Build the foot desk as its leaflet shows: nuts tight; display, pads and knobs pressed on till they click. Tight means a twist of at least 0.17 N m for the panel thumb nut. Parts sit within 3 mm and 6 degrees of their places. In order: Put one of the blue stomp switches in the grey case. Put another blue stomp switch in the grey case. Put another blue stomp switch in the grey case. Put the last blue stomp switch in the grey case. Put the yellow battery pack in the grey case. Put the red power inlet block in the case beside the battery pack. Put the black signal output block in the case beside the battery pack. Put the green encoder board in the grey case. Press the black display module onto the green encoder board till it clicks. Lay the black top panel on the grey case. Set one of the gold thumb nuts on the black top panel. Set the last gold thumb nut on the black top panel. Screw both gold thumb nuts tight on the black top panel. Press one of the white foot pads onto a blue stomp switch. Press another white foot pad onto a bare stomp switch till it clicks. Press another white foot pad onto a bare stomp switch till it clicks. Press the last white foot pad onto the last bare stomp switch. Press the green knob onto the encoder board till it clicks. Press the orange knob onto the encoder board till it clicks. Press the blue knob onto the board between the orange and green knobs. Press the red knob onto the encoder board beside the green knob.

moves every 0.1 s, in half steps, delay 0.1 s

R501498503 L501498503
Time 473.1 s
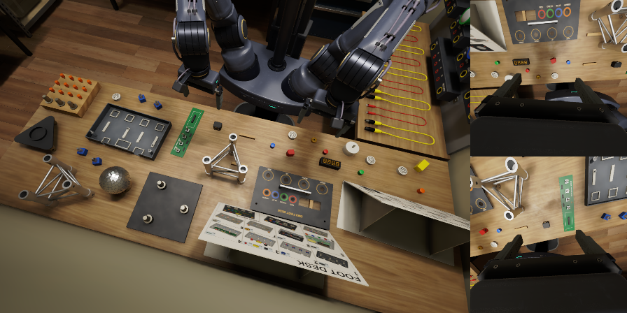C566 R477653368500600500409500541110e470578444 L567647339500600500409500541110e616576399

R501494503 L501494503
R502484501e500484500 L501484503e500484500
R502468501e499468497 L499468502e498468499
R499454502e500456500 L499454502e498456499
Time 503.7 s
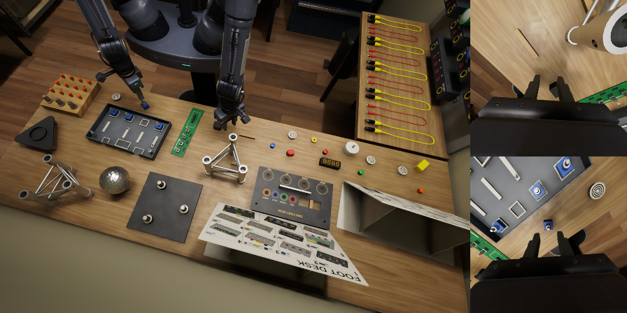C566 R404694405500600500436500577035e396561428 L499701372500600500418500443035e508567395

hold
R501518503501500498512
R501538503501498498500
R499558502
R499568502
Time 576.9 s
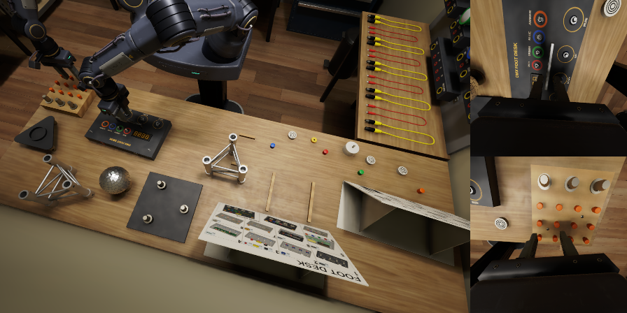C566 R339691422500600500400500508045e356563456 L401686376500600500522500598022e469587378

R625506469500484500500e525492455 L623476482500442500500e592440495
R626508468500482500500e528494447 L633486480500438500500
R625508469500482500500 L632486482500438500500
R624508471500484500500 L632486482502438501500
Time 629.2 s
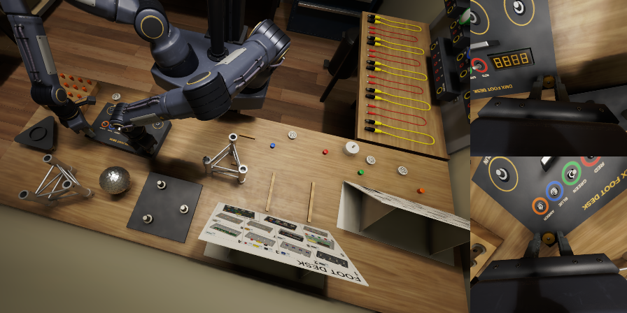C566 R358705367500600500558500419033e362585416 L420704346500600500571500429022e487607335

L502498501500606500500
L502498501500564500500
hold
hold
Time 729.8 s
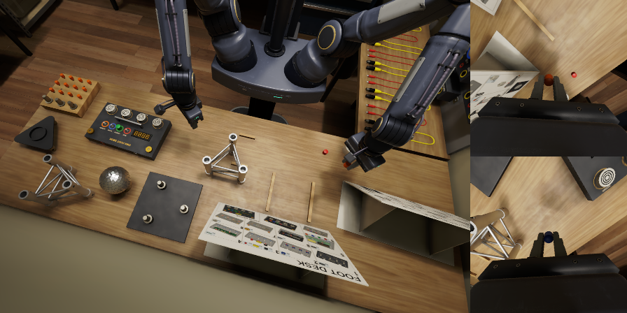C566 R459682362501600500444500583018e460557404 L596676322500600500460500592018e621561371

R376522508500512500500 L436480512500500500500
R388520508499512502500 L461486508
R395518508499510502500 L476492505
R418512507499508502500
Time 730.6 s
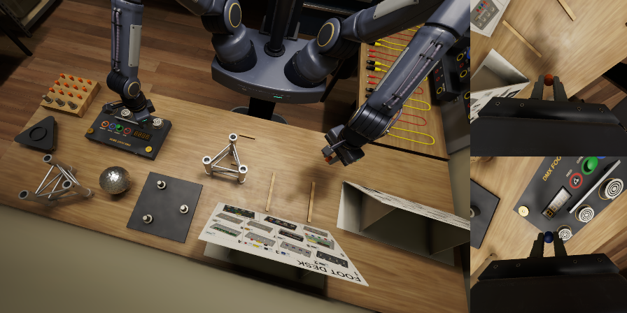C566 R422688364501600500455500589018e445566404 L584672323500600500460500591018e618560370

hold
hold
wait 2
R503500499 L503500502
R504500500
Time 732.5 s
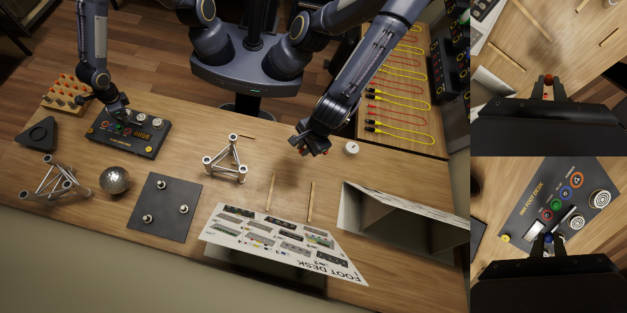C566 R397688373501600500455500589018e420566413 L559672332500600500460500591018e592560379

B495428499
B495426500
B495428500
B495429500
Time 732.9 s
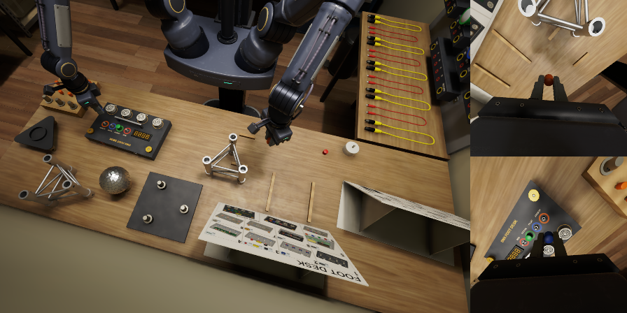C566 R365689384501600500455501589018e385566424 L527672343500600500460500592018e558560390

B495429500
B495432500
B496437499
B496443499
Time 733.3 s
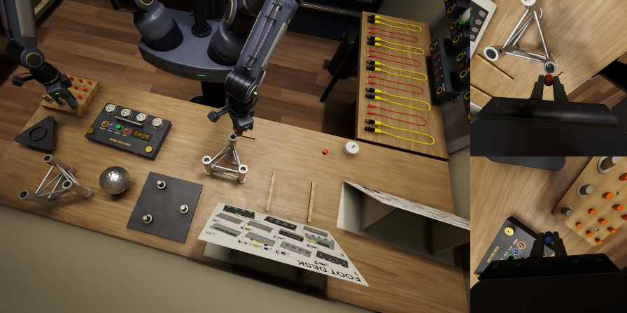C566 R338689393501600500455500589018e359566434 L500672352500600500460500592018e531560400

B497450500
B497457500
B498465500
L502500501 B498475500
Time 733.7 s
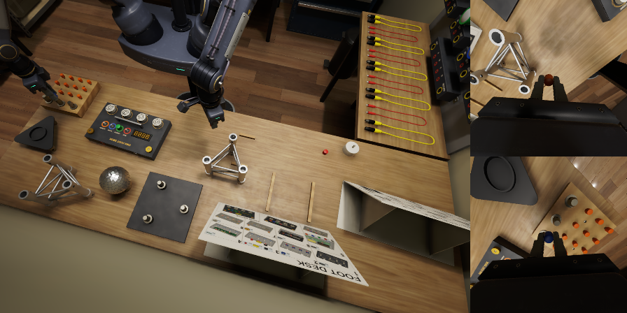C566 R319689400501600500455501589018e341566440 L481672359500600500460500592018e513560405

B499484500
hold
hold
hold
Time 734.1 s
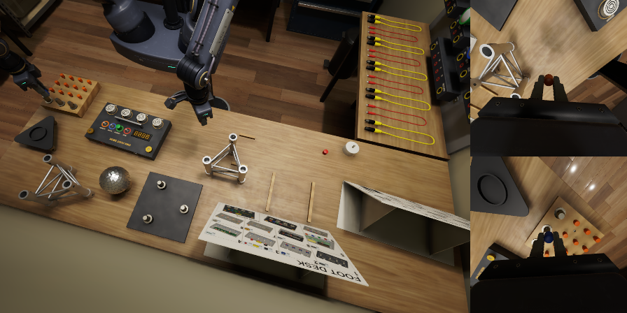C566 R313688402501600500455501589018e337566441 L475672360500600500460500592018e510560407

hold
hold
L476502505
L449506508
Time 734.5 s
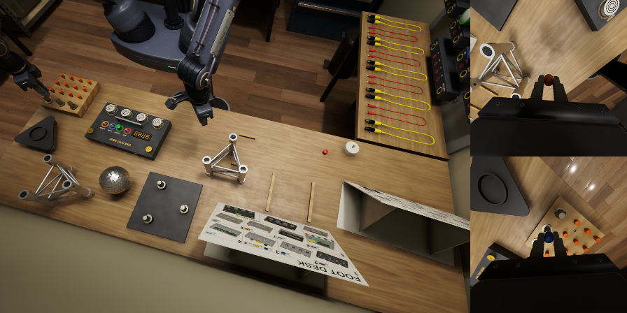C566 R314688402501600500455500589018e337566441 L475672360500600500460500592018e509560406

L419512514500498500500
L401514518
L388514520
L381514520
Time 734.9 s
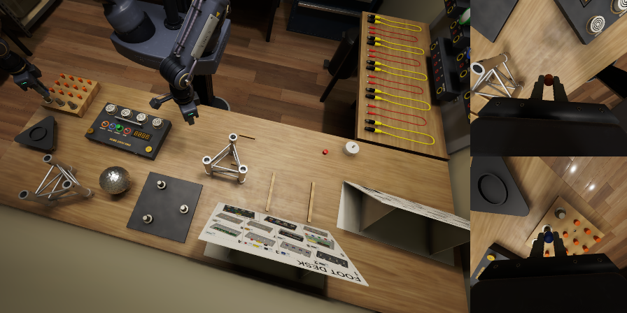C566 R314688402501600500455500589018e337566441 L458675363500600500459500591018e499562398

L381516520499498502500
L381518520
L379516519
L379516519500498500500
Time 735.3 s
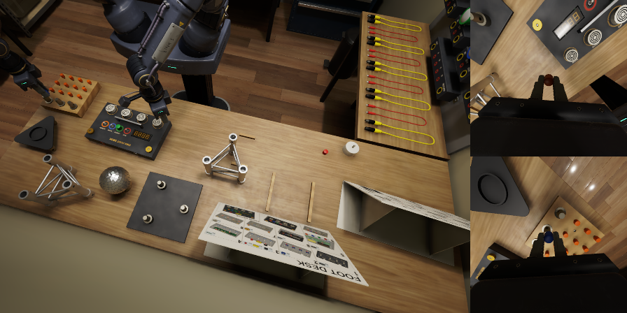C566 R314688402501600500455500589018e337566441 L433679367500600500458500591018e482567391

L379516519
L381516520499498502500e412538478
L381516520501498503500
L381516520
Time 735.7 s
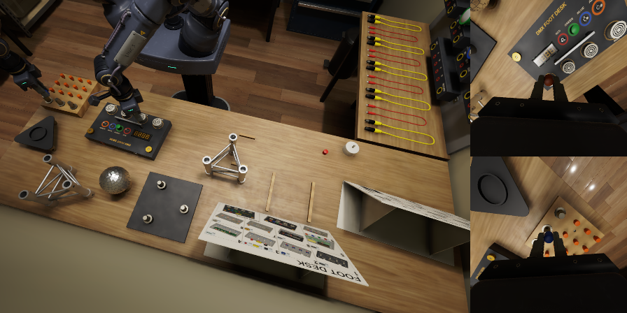C566 R314688402501600500455500589018e337566441 L408682371501600500457500590018e463574387

L381516520
L381516520499498502500
L393516518
L404518515
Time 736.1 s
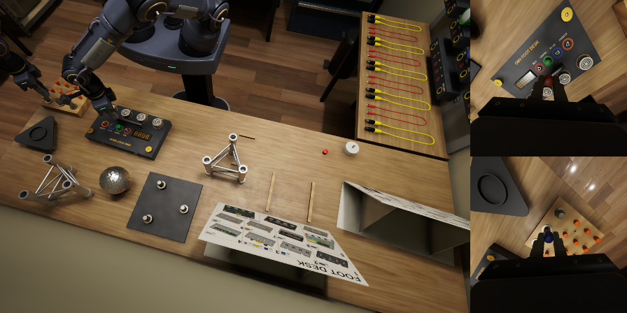C566 R314688402501600500455500589018e337566441 L383686375500600501456500590018e444583388

L432524510
L457530508
L481528505
L495518502
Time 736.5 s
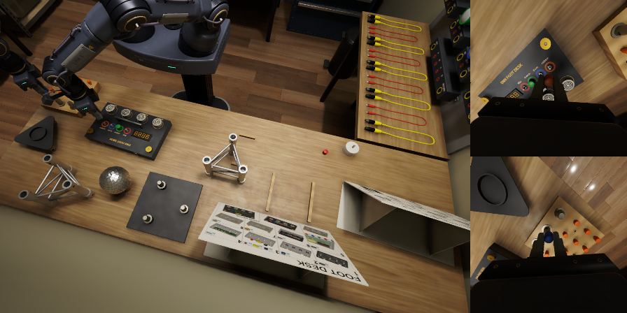C566 R314688402501600500455500589018e337566441 L370692377500600500456500590018e434591390

L500508500
L502500501500498500500
hold
hold
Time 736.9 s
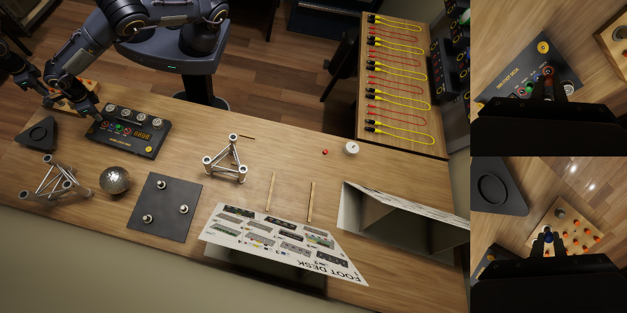C566 R314688402501600500455500589018e337566441 L369694377500600500455500589018e434592390

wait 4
L504514500
L505530498
L505536498
L504530500499502502500
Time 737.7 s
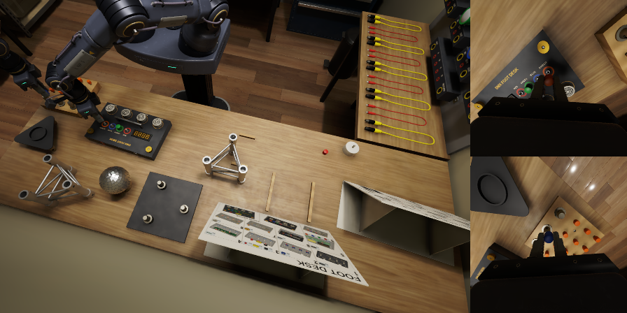C566 R314688402501600500455500589018e337566441 L370696377500600501455500589018e433593389

L502518501
L503510502
L502506501
L502506501
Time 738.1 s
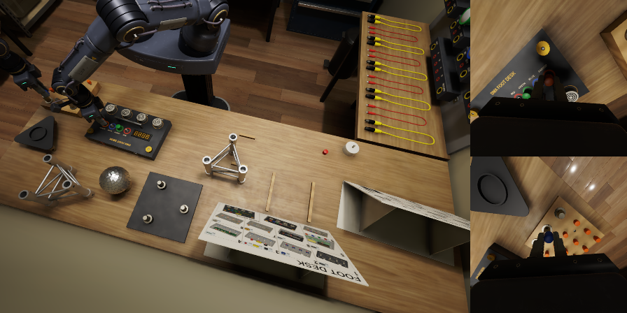C566 R314688402501600500455500589018e337566441 L370701377499600500456500590018e432596388

hold
L502500501
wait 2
L502502501
L502506501
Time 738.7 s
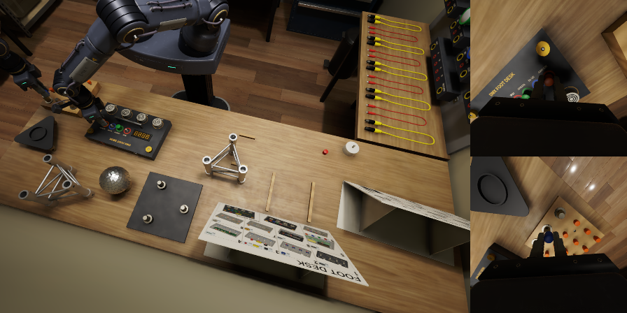C566 R314688402501600500455500589018e337566441 L370702377499600500456500590018e432596388

L503508502
L503508502
hold
hold
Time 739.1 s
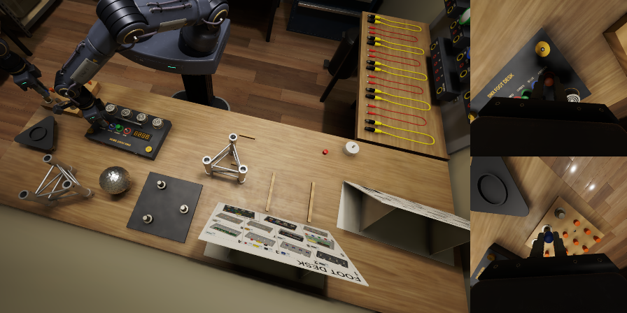C566 R314688402501600500455500589018e337566441 L370704377499600500456500590018e432597388

L502508501
L502512501
L503514502
hold
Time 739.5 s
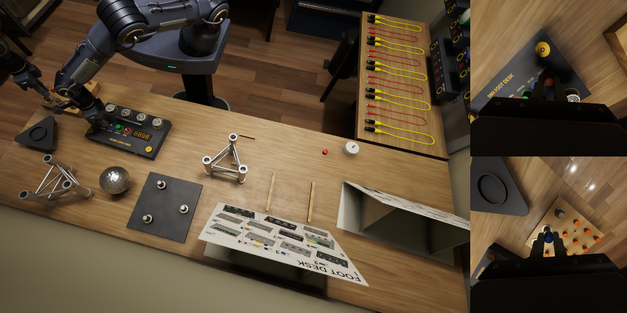C566 R314688402501600500455500589018e337566441 L370704377499600500456500590018e431597388

L503514502
hold
L503506502
L503500502
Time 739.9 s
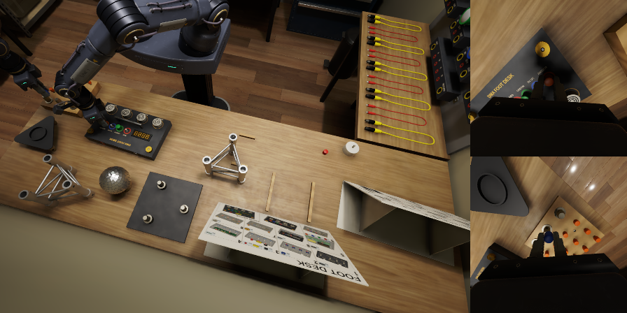C566 R314689402501600500455500589018e337566441 L370704377499600500456500590018e431598388

L503494502
L503490502
L503488502
L502490501
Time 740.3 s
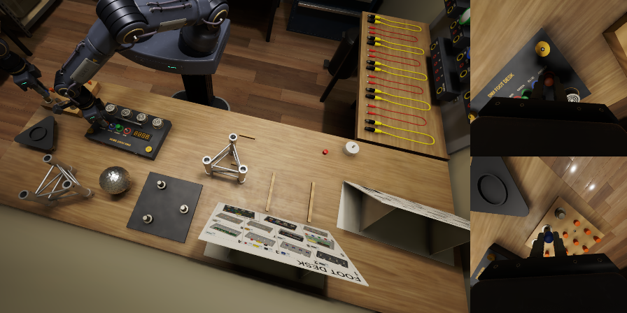C566 R314688402501600500455500589018e337566441 L370703377499600500456499590018e432596388

L502492501
L502492501
hold
hold
L502494501
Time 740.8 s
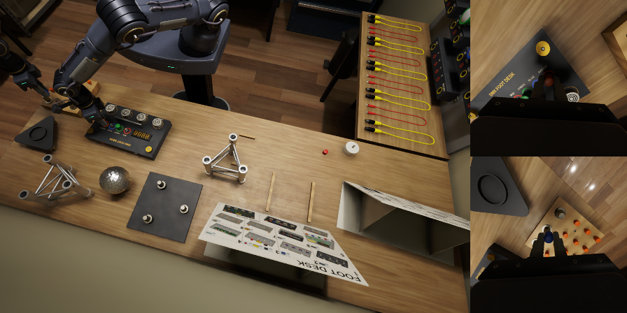C566 R314688402501600500455500589018e337566441 L370702377499600500456499590018e432596388

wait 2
L502504501
L502512501e498516495
L502512501
hold
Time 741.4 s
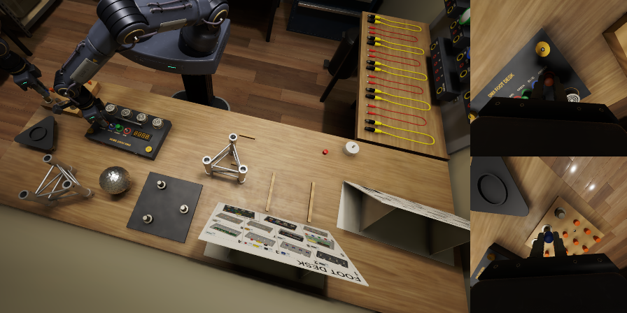C566 R314688402501600500455500589018e337566441 L370704377500600500456500590018e432597388

L503500502
hold
L503500502500500500510
L503500502500500500508
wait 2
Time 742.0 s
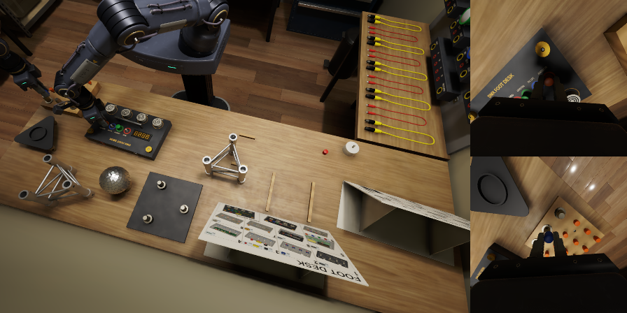C566 R314688402501600500455500589018e337566441 L370704377500600500456500590022e432598388

L502496501
L502474501
R504498500 L504450500
R520498493 L522428498
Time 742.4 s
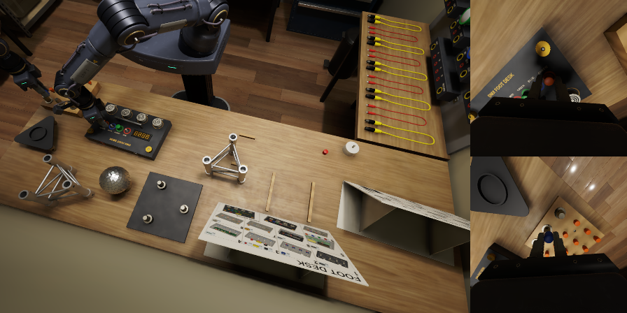C566 R314688402501600500455500589018e337566441 L370701377500600500456500590026e433595388

R540498486 L548426497
R562496475 L580446492
R575496469 L606470491
R576498467 L620486490
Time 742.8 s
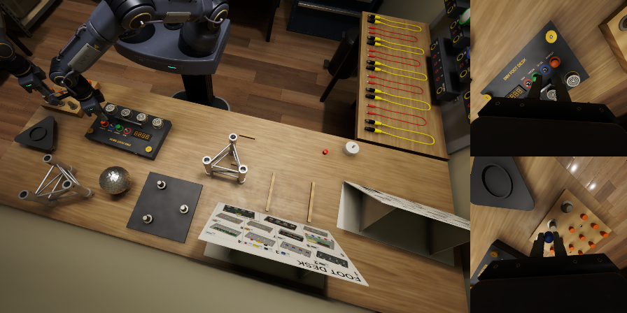C566 R321688398501600500455501589018e341565439 L379689376499600500456500590026e442585388

R574498470 L623488489500502500500
R562498475 L623490489e592464492
R547498483 L620490490501502498500
R529498489500500500500 L620490490501502498500
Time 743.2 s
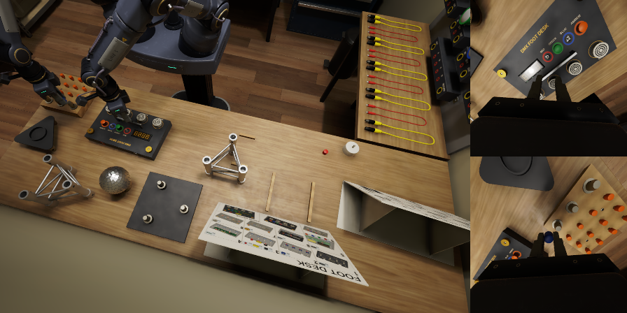C566 R336688391501600500455500589018e349564433 L406687373499600500457500590026e465574386

R517498494 L623488489
L620488490500502500500
L623488489
R502498501 L618490490
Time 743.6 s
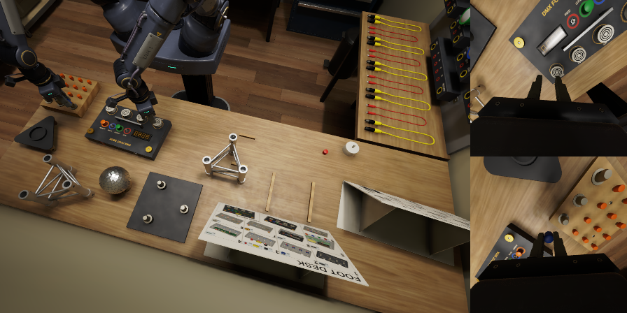C566 R339688390501600500455500589018e350564432 L431684370499600500458500591026e483567390

L623490489
L620490490501502498500
L620488490
L611490491
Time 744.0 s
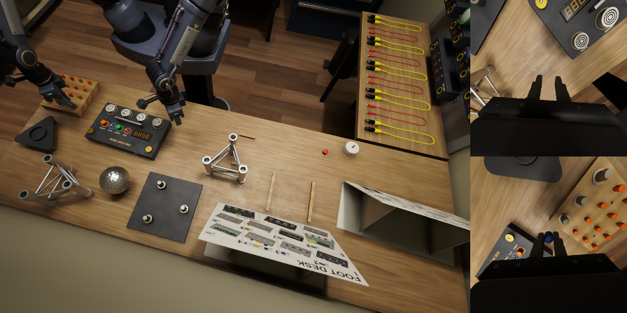C566 R339688390501600500455500589018e350564432 L456682367499600500459499591026e500563397

L599490491498502499500
L582492493
L562494496
L538496498
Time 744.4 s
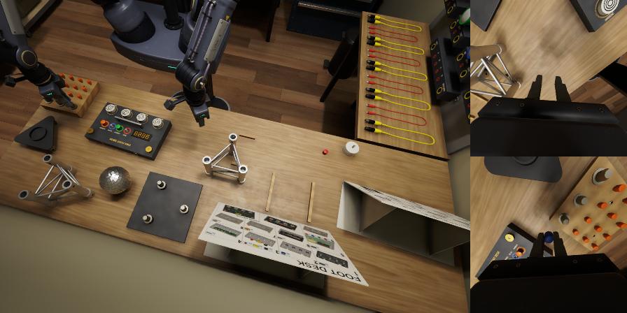C566 R339688390501600500455500589018e350564432 L475681365500600500460500592026e509562404

L522498498
L510498499
L503498502
L501498503
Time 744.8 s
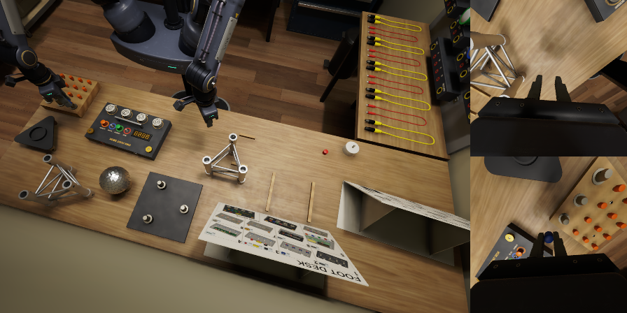C566 R339688390501600500455500589018e350564432 L479681365500600500460500592026e510561405

hold
hold
hold
L499498502
R499498502
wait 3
B500504500
B501516500
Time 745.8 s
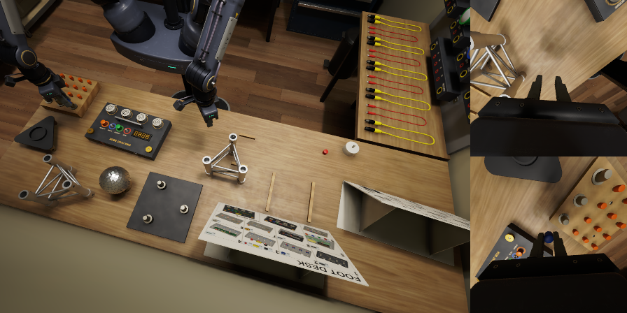C566 R339688390501600500455500589018e350564432 L479680365500600500460500592026e510561405

L502500501 B501528500
B501534500
B501527500
R498500503
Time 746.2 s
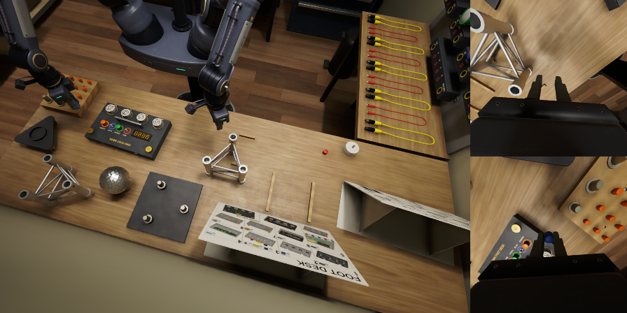C566 R352688386500600500455500589018e361564428 L492681361500600500460500591026e521561401

hold
hold
hold
hold
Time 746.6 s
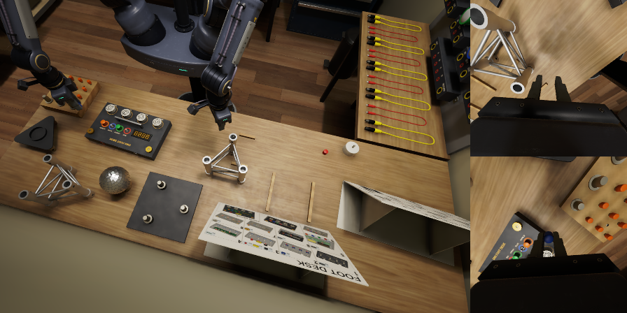C566 R350688386501600500455500589018e361564428 L491680361500600500460500592026e522561401

hold
hold
hold
R520498493 L521484500500500500514
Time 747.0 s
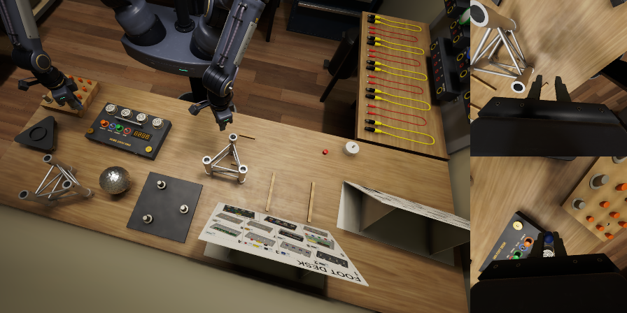C566 R351688386501600500455500589018e362564428 L491680361500600500460500592026e522561401

R544498483 L545470498
R571498471 L577470493
R584498465 L601482492500502500500
R590500461 L616504489
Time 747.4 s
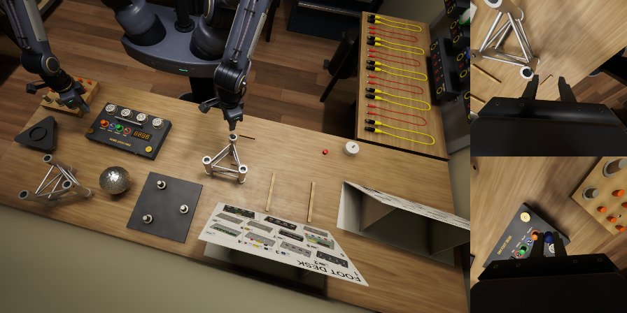C566 R361688382501600500455500589018e366564425 L502676360500600500460500592040e525559406

R580504467 L619522489500502500500
R562516475500500500500 L623530489
R538524485 L622532491
R519524495 L622532491498502499500
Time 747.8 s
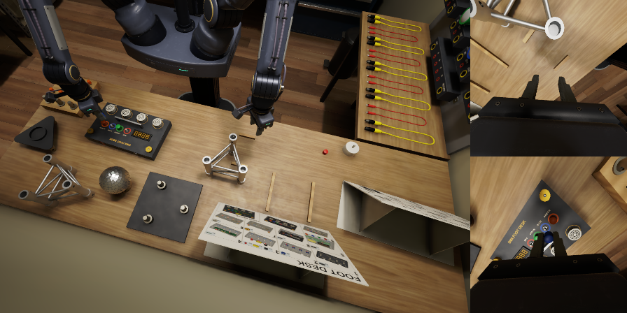C566 R376690375500600501455499589018e376565418 L527680357499600500461500592040e532562409

R507516499 L623532489
R502508501 L620530490
R499502502 L622532491501502498500
L623532489
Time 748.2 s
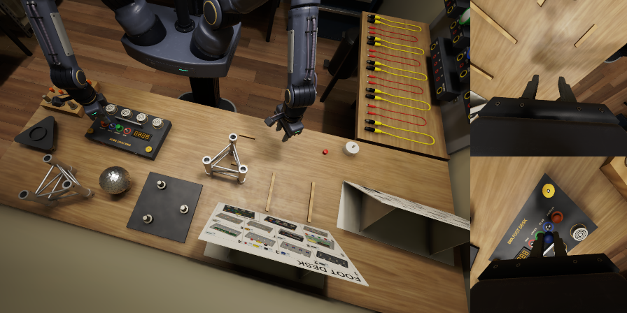C566 R378693374500600500455500589018e377568415 L552687354499600500462500592040e542570407

L621532488
L623530489498502499500
L618530490
L611528491
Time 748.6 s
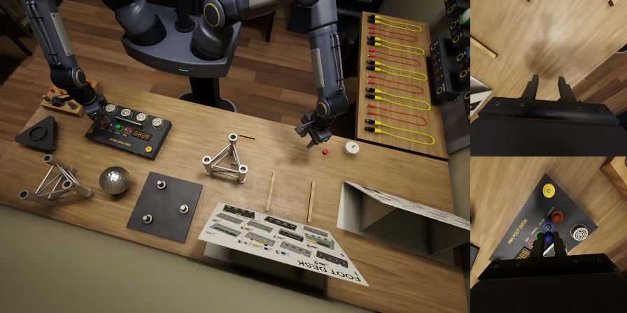C566 R378693374500600500455500589018e377568415 L581695351499600500464500593040e554586405

L599526491
L580520492498502499500
L558514496
L538508498
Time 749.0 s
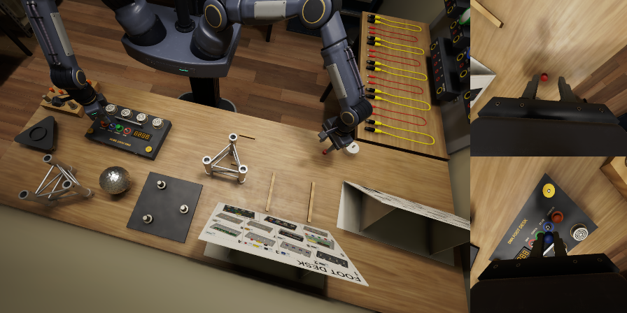C566 R378693374500600500455500589018e377568415 L597700349499600500464500593040e560596403

L521502500
L507500499
L502498501
hold
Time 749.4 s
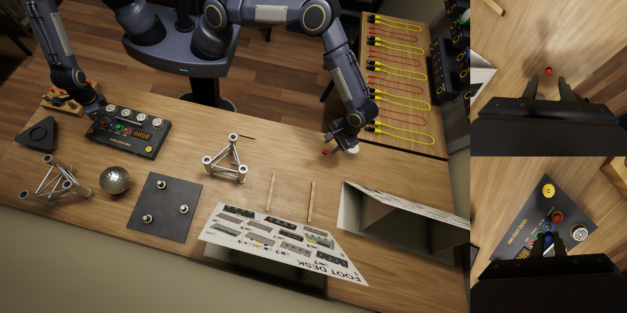C566 R378693374500600500455500589018e377568415 L601701349500600500464500593040e561601403

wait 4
L496496503
hold
hold
hold
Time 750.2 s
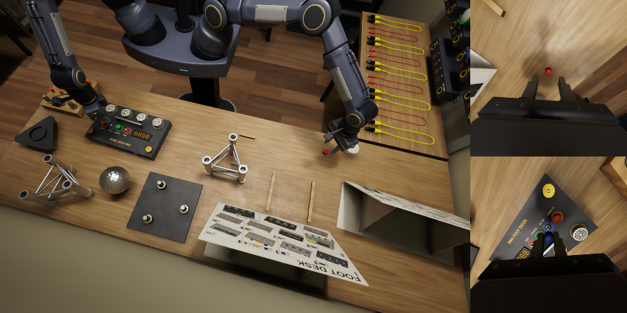C566 R378693374500600500455500589018e377568415 L601701349500600500464500593040e561601403

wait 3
R497516501 L501522503
R498532499 L501546503501500498500
R498536499 L501556503
R498528499 L500546500
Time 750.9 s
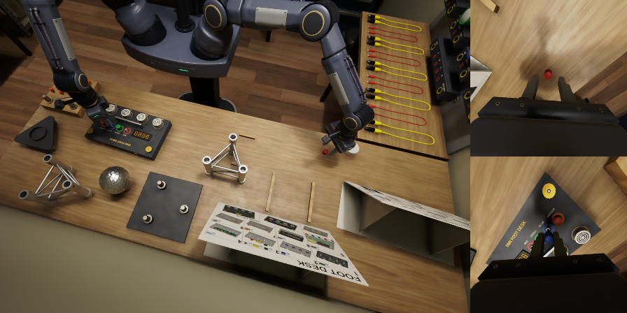C566 R378698374500600501455500589018e377570413 L601707349500600500464500593040e562604402

R497518501 L499532502
R498512503 L498520503
R499506502 L499506502
R499506502
